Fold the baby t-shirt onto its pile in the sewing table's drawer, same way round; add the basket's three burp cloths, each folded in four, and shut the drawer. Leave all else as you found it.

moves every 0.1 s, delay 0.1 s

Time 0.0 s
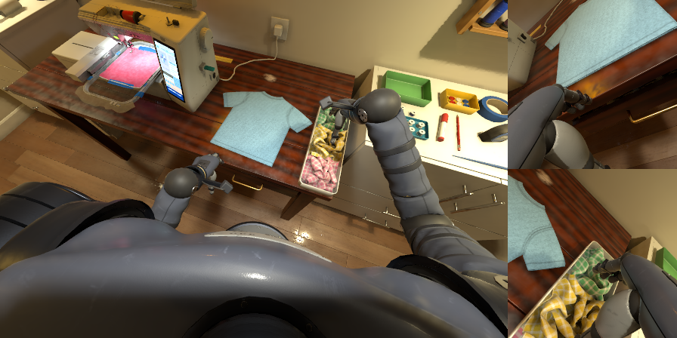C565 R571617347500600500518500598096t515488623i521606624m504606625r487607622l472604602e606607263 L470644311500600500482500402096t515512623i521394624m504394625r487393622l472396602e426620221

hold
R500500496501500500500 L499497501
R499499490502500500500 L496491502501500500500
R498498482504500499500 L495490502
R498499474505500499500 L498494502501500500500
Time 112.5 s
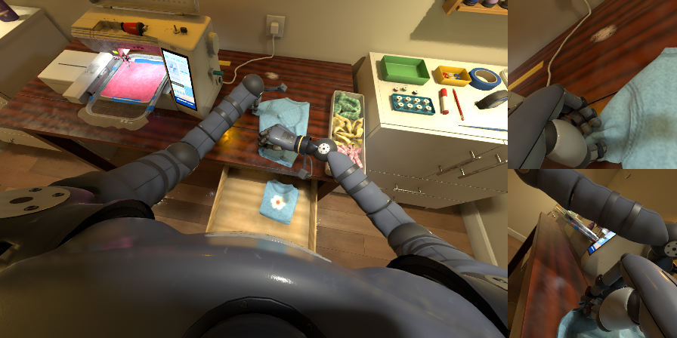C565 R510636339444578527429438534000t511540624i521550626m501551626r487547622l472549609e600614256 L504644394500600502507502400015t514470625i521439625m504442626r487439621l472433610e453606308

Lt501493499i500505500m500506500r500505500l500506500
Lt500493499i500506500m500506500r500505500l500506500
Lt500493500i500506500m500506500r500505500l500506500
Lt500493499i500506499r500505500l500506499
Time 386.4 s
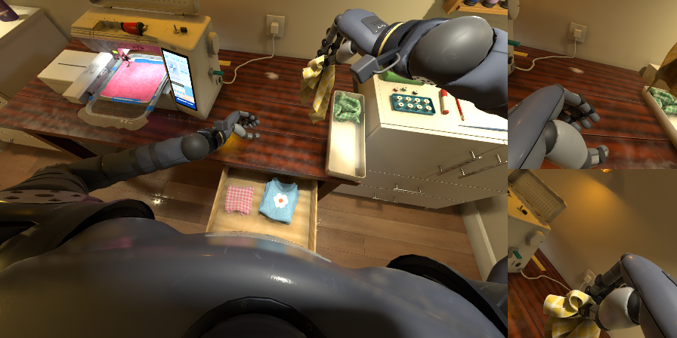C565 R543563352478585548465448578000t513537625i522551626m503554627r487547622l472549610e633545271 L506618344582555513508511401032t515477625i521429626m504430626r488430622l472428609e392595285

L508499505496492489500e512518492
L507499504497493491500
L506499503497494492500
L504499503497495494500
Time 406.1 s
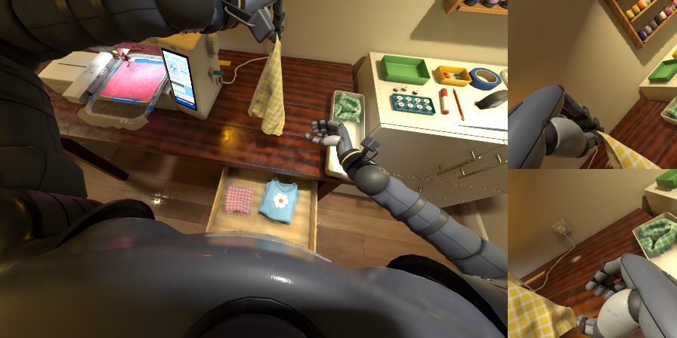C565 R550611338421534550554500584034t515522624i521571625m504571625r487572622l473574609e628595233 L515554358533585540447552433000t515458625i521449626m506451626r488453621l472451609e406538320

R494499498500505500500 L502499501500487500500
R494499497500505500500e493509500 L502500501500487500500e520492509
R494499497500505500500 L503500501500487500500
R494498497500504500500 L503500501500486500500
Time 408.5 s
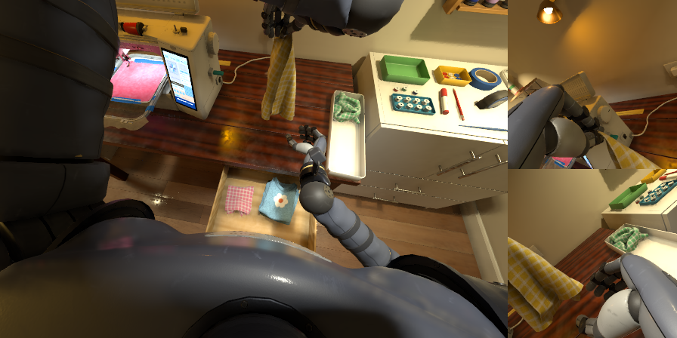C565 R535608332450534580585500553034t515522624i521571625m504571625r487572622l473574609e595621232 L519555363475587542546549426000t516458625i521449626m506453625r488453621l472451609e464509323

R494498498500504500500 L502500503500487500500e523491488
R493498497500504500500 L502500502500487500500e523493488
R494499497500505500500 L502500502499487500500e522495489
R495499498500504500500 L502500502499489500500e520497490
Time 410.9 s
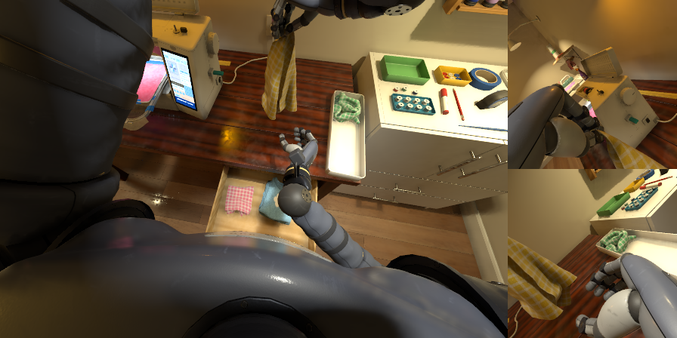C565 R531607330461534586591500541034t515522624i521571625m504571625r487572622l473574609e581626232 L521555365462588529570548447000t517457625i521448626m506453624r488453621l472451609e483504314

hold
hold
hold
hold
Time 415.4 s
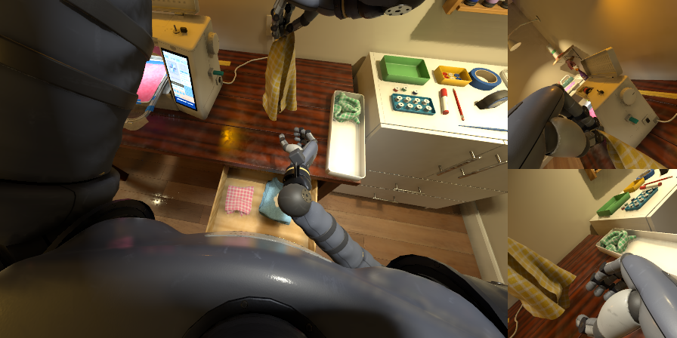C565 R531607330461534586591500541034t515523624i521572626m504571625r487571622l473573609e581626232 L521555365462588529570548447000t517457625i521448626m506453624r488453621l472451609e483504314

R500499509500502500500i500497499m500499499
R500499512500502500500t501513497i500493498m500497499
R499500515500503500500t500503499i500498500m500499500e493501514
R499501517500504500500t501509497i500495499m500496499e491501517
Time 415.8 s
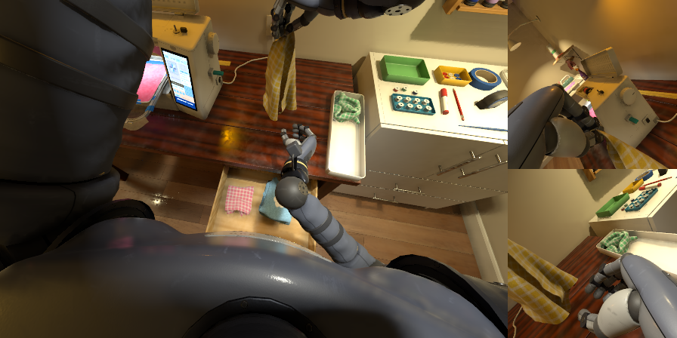C565 R531607335464534587592500538018t516533623i521565624m504566625r487567622l473569609e579627235 L521555365462588529570548447000t517457625i521448626m506453624r488453621l472451609e483504314

R498501519500504500500t499494502i500502501m500500501
R497500519500503500500t499494502
R497500518500503500500m500502501
R497501518
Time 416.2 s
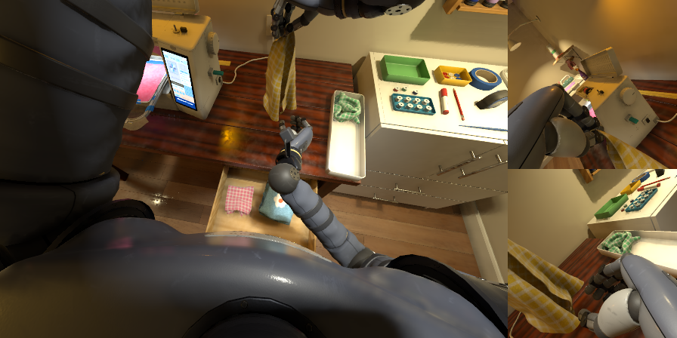C565 R530607343469534589594500533022t515529624i521566625m504566626r487567622l473569609e574627242 L521555365462588529570548447000t517457625i521448626m506453624r488453621l472451609e483504314

R497501516
R497501513
R497501509
R497500506
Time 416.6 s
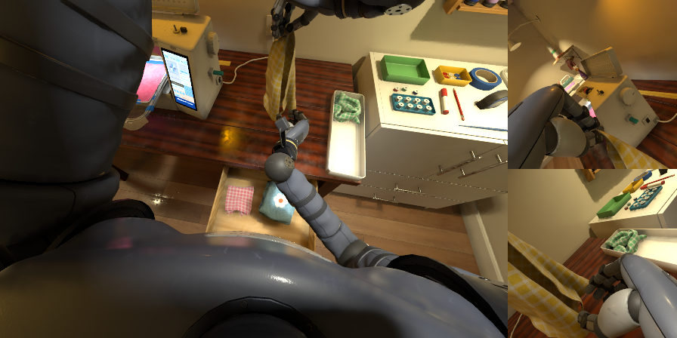C565 R529608350470534589595500532024t515528625i521566625m504567626r487567622l473569609e570627247 L521555365462588529570548447000t517457625i521448626m506453624r488453621l472451609e483504314

hold
hold
hold
hold
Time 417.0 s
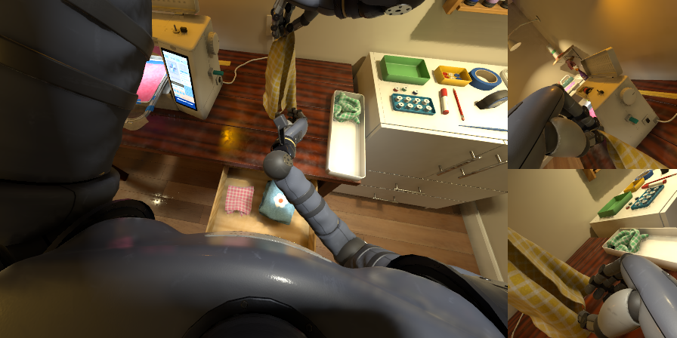C565 R528608351470534589595500532024t515528625i521566625m504567626r487567622l473569609e569626249 L521555365462588529570548447000t517457625i521448626m506453624r488453621l472451609e483504314

hold
R500500500
hold
hold
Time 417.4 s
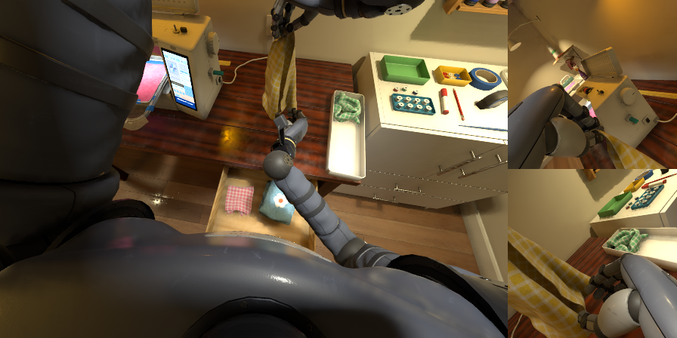C565 R528608351470534589595500532024t515528625i521566625m504567626r487567622l473569609e569626249 L521555365462588529570548447000t517457625i521448626m506453624r488453621l472451609e483504314

hold
R500500500
hold
hold
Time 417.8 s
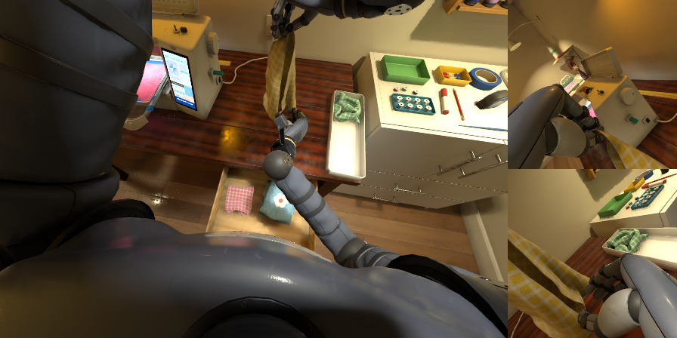C565 R528608351470534589595500532024t515528625i521566625m504567626r487567622l473569609e569626249 L521555365462588529570548447000t517457625i521448626m506453624r488453621l472451609e483504314

hold
hold
hold
hold
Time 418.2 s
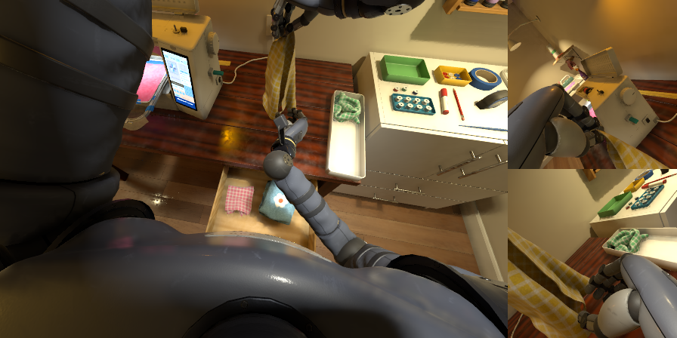C565 R528608351470534589595500532024t515528625i521566625m504567626r487567622l473569609e569626249 L521555365462588529570548447000t517457625i521448626m506453624r488453621l472451609e483504314

hold
hold
hold
hold
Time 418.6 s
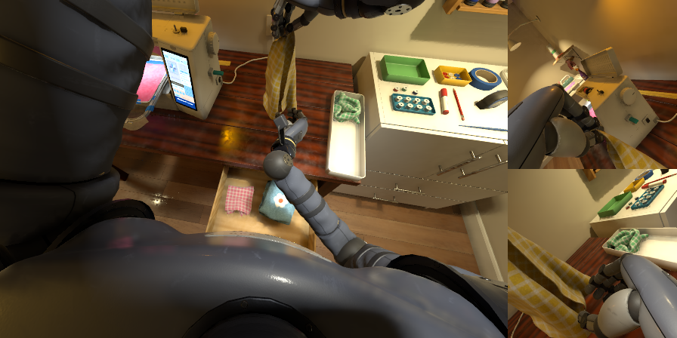C565 R528608351470534589595500532024t515528625i521566625m504567626r487567622l473569609e569626249 L521555365462588529570548447000t517457625i521448626m506453624r488453621l472451609e483504314

hold
hold
hold
hold
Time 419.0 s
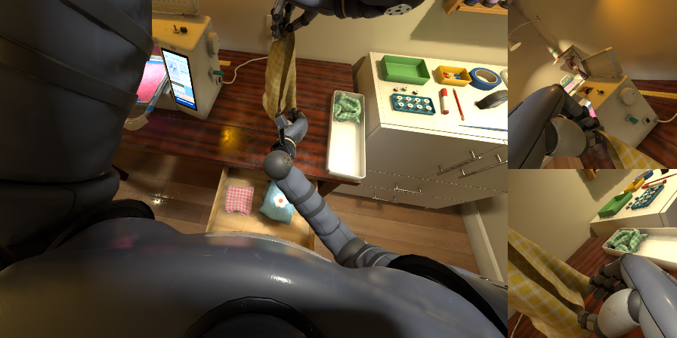C565 R528608351470534589595500532024t515528625i521566625m504567626r487567622l473569609e569626249 L521555365462588529570548447000t517457625i521448626m506453624r488453621l472451609e483504314

hold
hold
hold
hold
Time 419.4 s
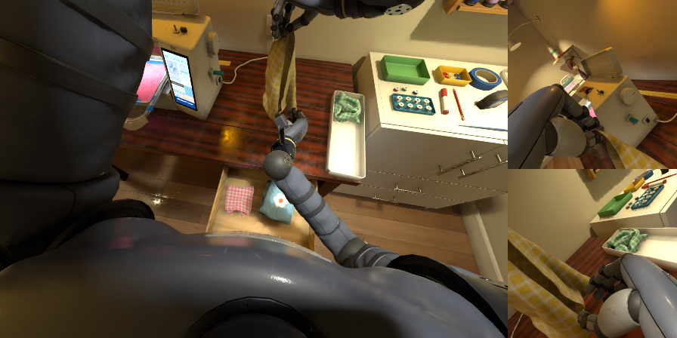C565 R528608351470534589595500532024t515528625i521566625m504567626r487567622l473569609e569626249 L521555365462588529570548447000t517457625i521448626m506453624r488453621l472451609e483504314

hold
hold
hold
hold
hold
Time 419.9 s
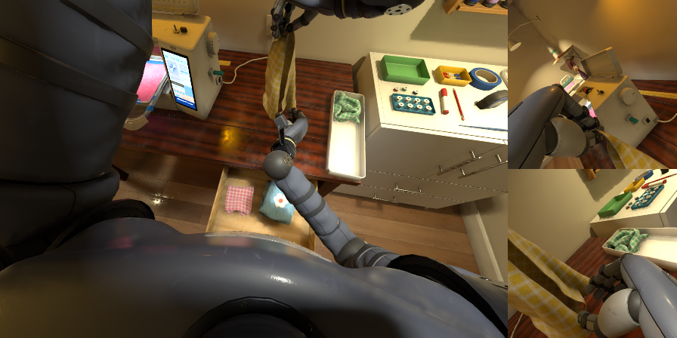C565 R528608351470534589595500532024t515528625i521566625m504567626r487567622l473569609e569626249 L521555365462588529570548447000t517457625i521448626m506453624r488453621l472451609e483504314

hold
hold
hold
hold
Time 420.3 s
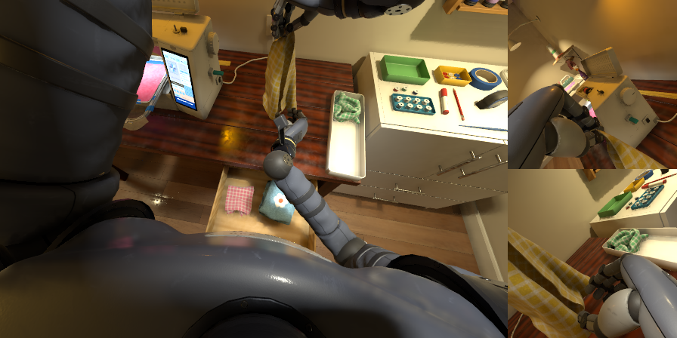C565 R528608351470534589595500532024t515528625i521566625m504567626r487567622l473569609e569626249 L521555365462588529570548447000t517457625i521448626m506453624r488453621l472451609e483504314

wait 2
R501500502e502499504
R501500504e502498505
R502500507e501498505
R503500508e500498506
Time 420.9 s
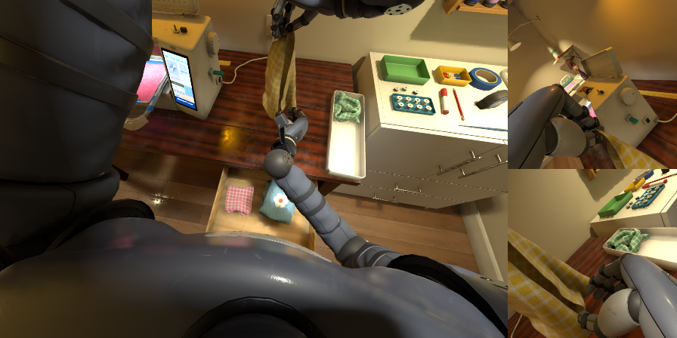C565 R528608352470534589595500532024t515528625i521566625m504567626r487567622l473569609e570626250 L521555365462588529570548447000t517457625i521448626m506453624r488453621l472451609e483504314

R502500509e500499506
R502500508e500498506
R502500507
R502500505
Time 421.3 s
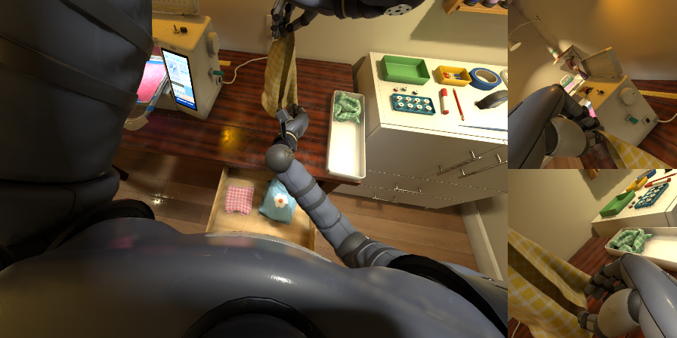C565 R529608356470534589595500532024t515528625i521566625m504567626r487567622l473569609e570626252 L521555365462588529570548447000t517457625i521448626m506453624r488453621l472451609e483504314

hold
hold
R500500500
hold
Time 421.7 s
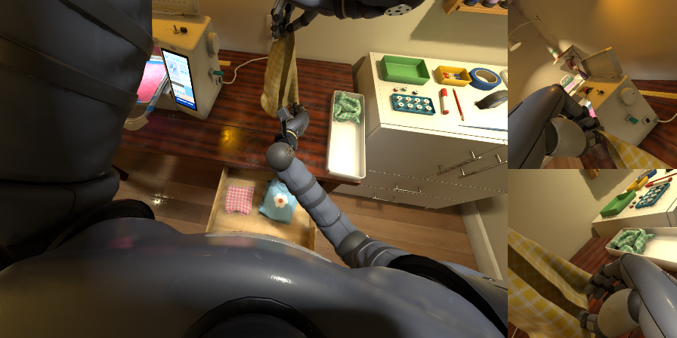C565 R530608357470534589595500532024t515528625i521566625m504567626r487567622l473569609e570625253 L521555365462588529570548447000t517457625i521448626m506453624r488453621l472451609e483504314

hold
hold
Rt500506500i500495500m500495500r500495500l500495500
hold
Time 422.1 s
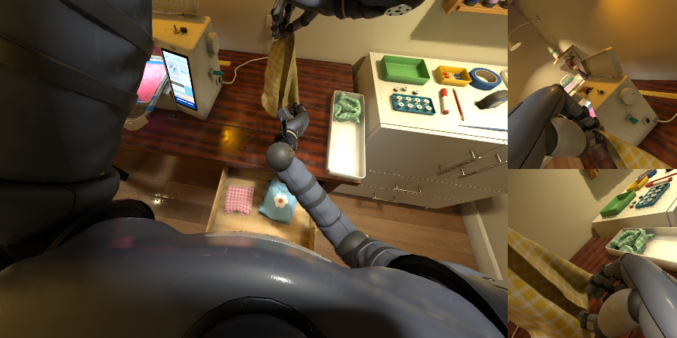C565 R530608357470534589595500532024t515528625i521566625m504566626r487567622l473569609e570625253 L521555365462588529570548447000t517457625i521448626m506453624r488453621l472451609e483504314

Rt500506500i500495500m500494500r500494500l500495500
Rt500505500i500495500m500494500r500494500l500495500
Rt500505500i500495500m500494500r500494500l500495500
Rt500505500i500494500m500494500r500494500l500495500
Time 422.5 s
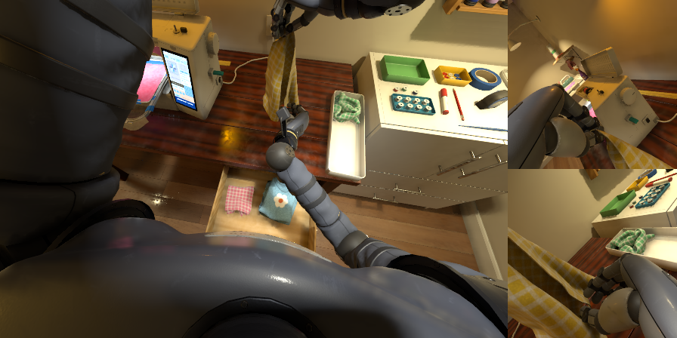C565 R530608357470534589595500532009t515535625i521559626m504559626r487559622l472562609e570625253 L521555365462588529570548447000t517457625i521448626m506453624r488453621l472451609e483504314

Rt500505500i500494500m500494500r500494500l500495500
Rt500505500i500494500m500494500r500494500l500495500
R499500500t500506499i500494499m500494499r500494500l500494500
Rt500507499i500493498m500494499r500495500l500494500
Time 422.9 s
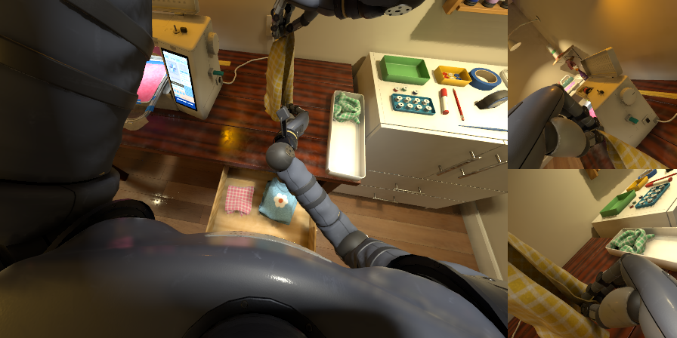C565 R530608357470534589595500532000t515539625i521554626m504552626r487551622l472555609e570625253 L521555365462588529570548447000t517457625i521448626m506453624r488453621l472451609e483504314

R498500499t500506499i500495499m500498499l501495500
Rt502518493i499489496m500495497
R499500499t504532484i498481492m501490494
Rt506540477i497477489m501487493
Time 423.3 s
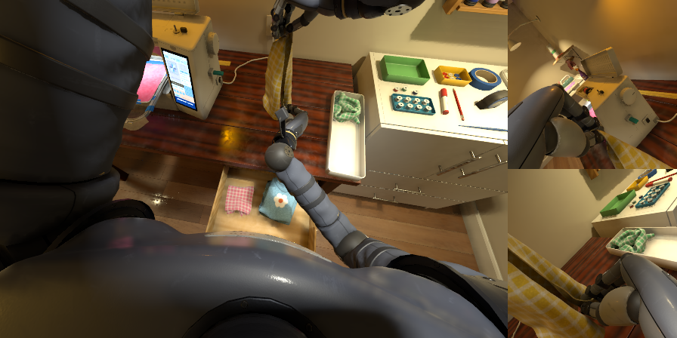C565 R529608357470534589595500532000t515541625i521552626m504550626r487547622l473549609e570625253 L521555365462588529570548447000t517457625i521448626m506453624r488453621l472451609e483504314

R499499500
Rt506538479
hold
hold
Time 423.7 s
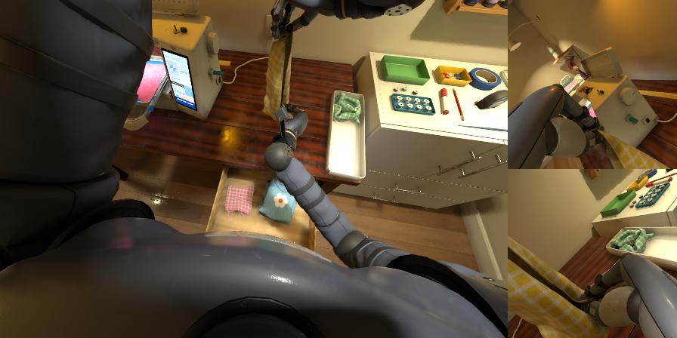C565 R529608357470534589595500532000t516543625i522551626m508550626r487547622l473549609e569625253 L521555365462588529570548447000t517457625i521448626m506453624r488453621l472451609e483504314

hold
hold
hold
hold
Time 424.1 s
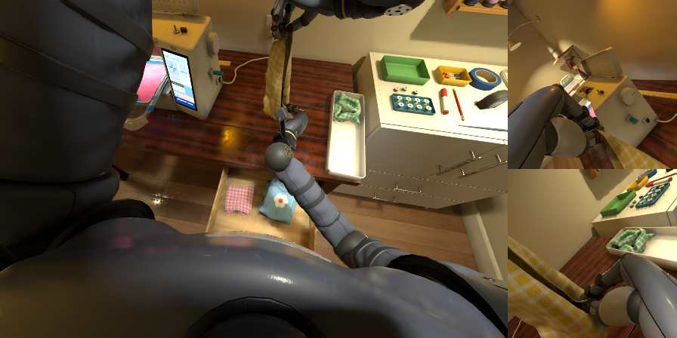C565 R529608357470534589595500532000t516543625i522551626m508550626r487547622l473549609e569625253 L521555365462588529570548447000t517457625i521448626m506453624r488453621l472451609e483504314

R502499499500499499500 L500500500500501500500
R504497498499497497500 L499500500500503500500e493500503
R506495498498495496500 L499500499500506500500e489500505
R508493498498493495500m497488493 L498500499500508500500
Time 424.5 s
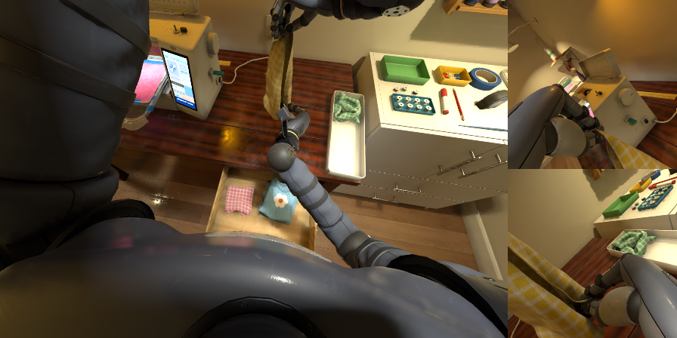C565 R530607356468536588594498535000t516543625i522551626m508550626r487547622l473549609e571625253 L520555365463588531568548444000t517457625i521448626m506453624r488453621l472451609e482504314

R510491497497490493500 L497500499500510500500e482499507
R512489496496489492500 L497500499500512500500e478502511
R512489496496489491500 L496500498500513500500e476503511
R510489497497488491500 L495500498500512500500e476504510
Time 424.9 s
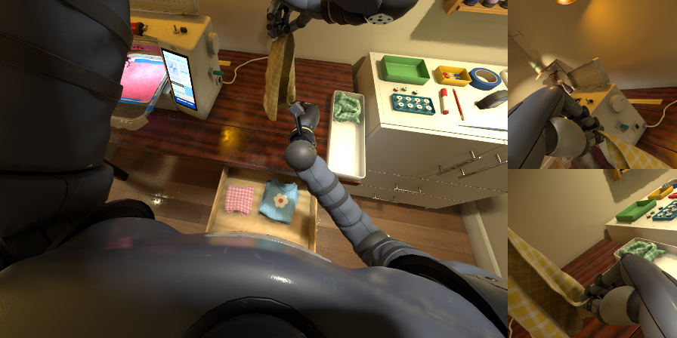C565 R535603355460544580587490549000t513547623i522551626m501550626r487547622l473549609e582623254 L519555364468588536558548434000t517457625i521448626m506453624r488453621l472451609e474504318

R509489497497488492500 L495501498500512500500
R510488496496489492500 L494500498500513500500
R510488495496489492500t507532481 L494500498500513500500
R509488495496488492500e531480506 L493500497500512500500
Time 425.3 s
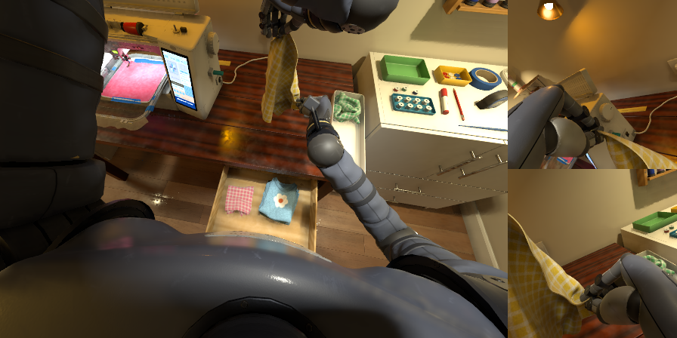C565 R539599353453554570575482564000t513548623i523551626m501551626r487547622l473549609e595617256 L517555364476588542544548424000t516457625i521448626m506453624r488453621l472451609e464503320

R508489496496488492500e531478507 L492501497499512500500
R508489496497489491500 L492501498499512500500
R506488496497489491500 L492501497500512500500
R505488497496488492500 L491501496500513500500
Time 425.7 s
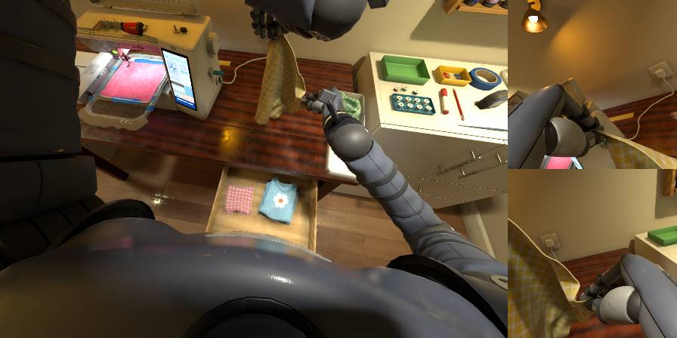C565 R542594350450564558560477577000t513549623i523551626m501551626r487547622l473549609e607609259 L514556363484588545529548417000t516457625i521448626m506453624r488453621l472451609e453502321

R504488497496488492500 L491501497500513500500
R504488496497489491500 L491501497500512500500
R503489496498490490500 L491502497500513499500
R502489496500491489500 L490503497499513500500e470501496
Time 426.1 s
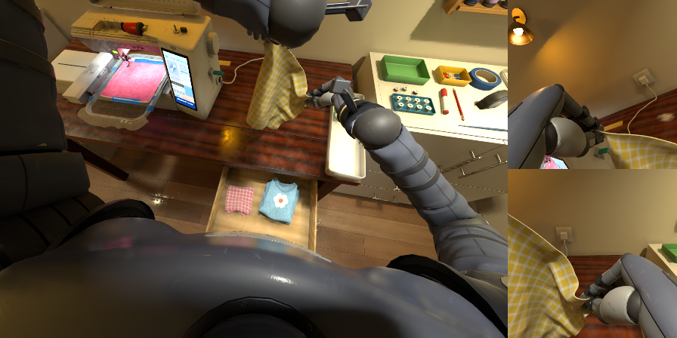C565 R544589348450573546542474587000t513549623i523551626m501551626r487547622l473549609e616599262 L511556361493588547512548413000t516457625i521448626m506453624r488453621l472451609e442502320

R501488495501491489500 L488505495499513500500e470503495
R501488494502492488500 L488508493499514500500e467506495
R500489494502492488500 L487511492499514500500
R500489495502492488500 L485513492499513500500
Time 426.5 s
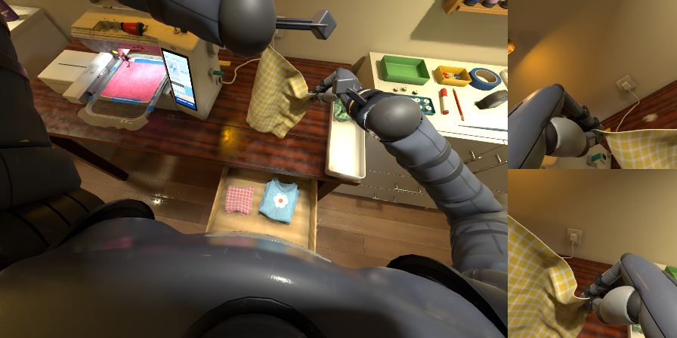C565 R545585346458581542525466591000t513549622i523551626m501551626r487547622l473549609e621592265 L506559359503588547493547412000t516457625i521448626m506453624r488453621l472451609e428503318

R500489494502492488500 L484516491498513500500
R500489494503492488500 L484517490498514500500
R499488494503492487500 L484518489499514500500
R499488493502492488500 L483519489499513500500e465518486
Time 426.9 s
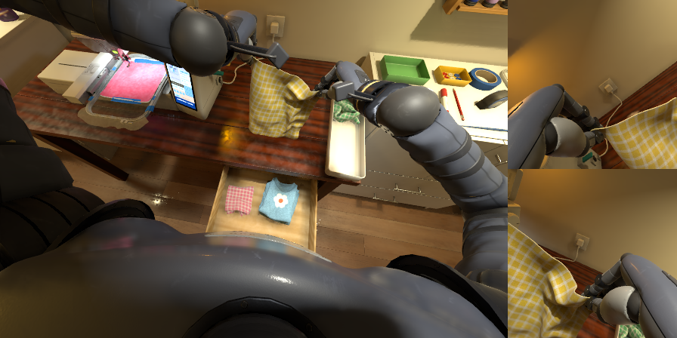C565 R545580343469586541507459591000t513549622i523551626m501551626r487547622l473549609e624585267 L500567354512589543475545414000t516457625i521448626m506453625r488453621l472451609e412510315

R499490494502493490500 L485517490499511500500
R499492495502495492500 L487513491499509500500
R499494496501496493500 L491510494499507500500
R499496498501497495500 L493508496499505500500
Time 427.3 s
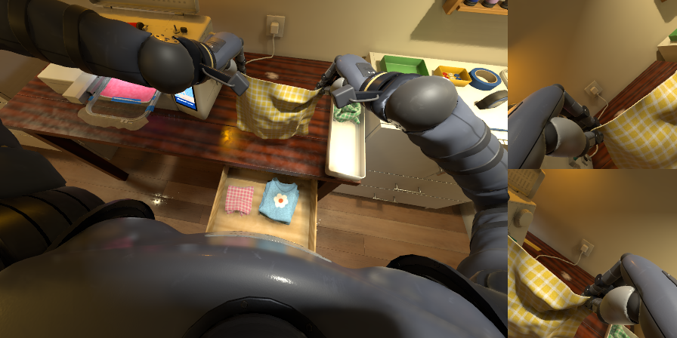C565 R545576341478589541492457590000t513550622i523551626m501552626r487547622l473549609e625580270 L494573350519590540462544419000t516457625i521448626m506453625r488453621l472451609e398518309

R500498499 L496504498500503500500
hold
hold
L501500500
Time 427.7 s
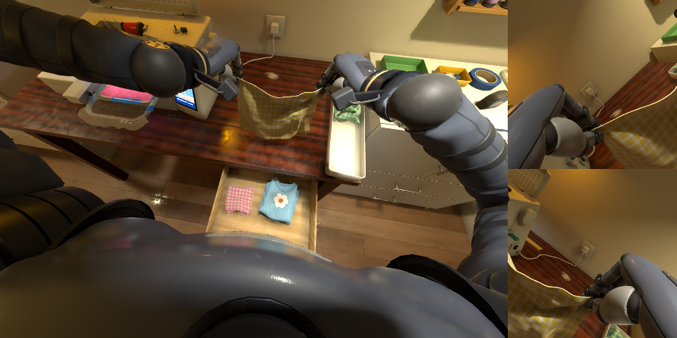C565 R545575340480589541489456589000t513550622i523551626m501552626r487547622l473549609e626579271 L493575349520590539459544420000t516457624i521448626m506453625r488453621l472451609e394521307

hold
hold
hold
hold
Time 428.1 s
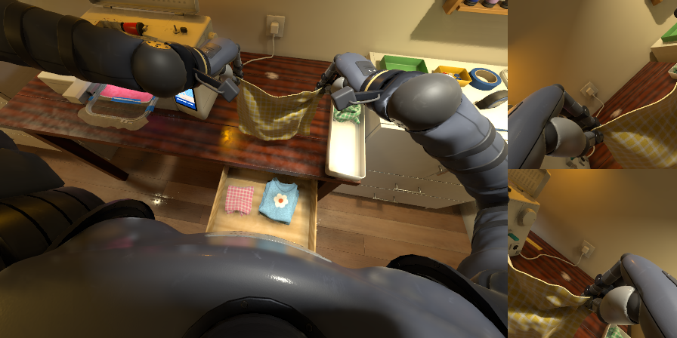C565 R545575340480589541489456589000t513550622i523551626m501552626r487547622l473549609e626579271 L493575349520590539459544420000t516457624i521448626m506453625r488453621l472451609e395521307

hold
hold
hold
hold
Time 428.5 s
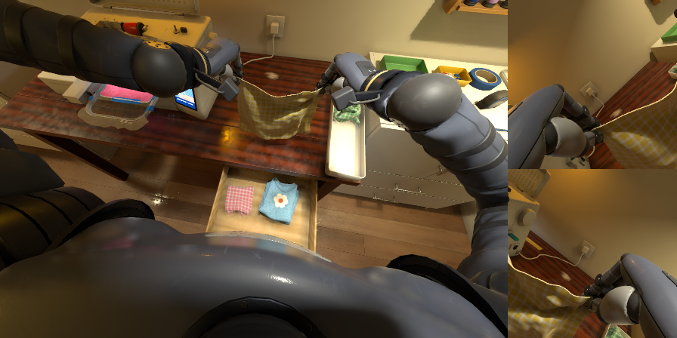C565 R545575340480589541489456589000t513550622i523551626m501552626r487547622l473549609e625579271 L493575349520590539459544420000t516457624i521448626m506453625r488453621l472451609e395521307

hold
hold
hold
hold
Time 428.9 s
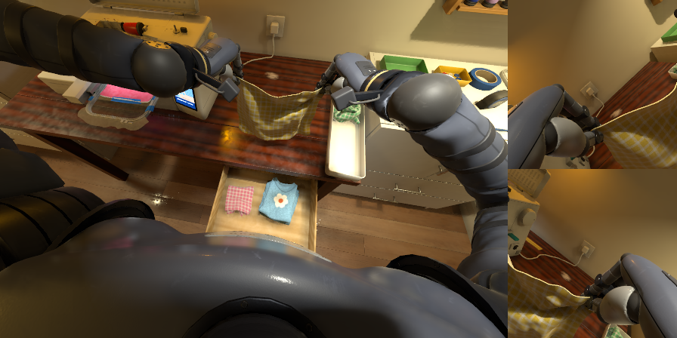C565 R545575340480589541489456589000t513550622i523551626m501552626r487547622l473549609e625579271 L493575349520590539459544420000t516457624i521448626m506453625r488453621l472451609e395521307

hold
hold
hold
hold
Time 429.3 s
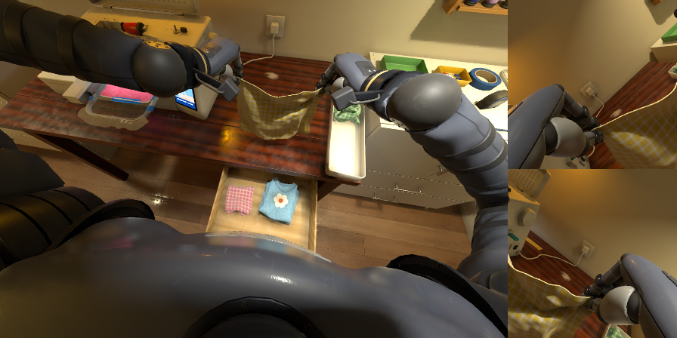C565 R545575340480589541489456589000t513550622i523551626m501552626r487547622l473549609e625579271 L493575349520590539459544420000t516457624i521448626m506453625r488453621l472451609e395521307

hold
hold
hold
hold
hold
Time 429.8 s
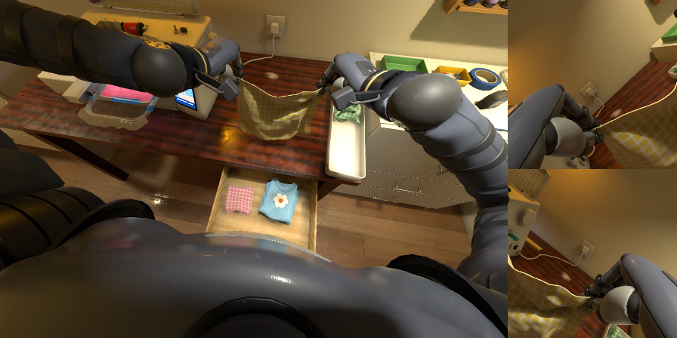C565 R545575340480589541489456589000t513550622i523551626m501552626r487547622l473549609e625579271 L493575349520590539459544420000t516457624i521448626m506453625r488453621l472451609e395521307

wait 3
R500504498499500499500 L499504498499500500500
R500509495498500499500 L497509496498500501500
R500514493497500498500e502501496 L495514495497500502500
R500519493496501497500e502502496 L495519495497500502500
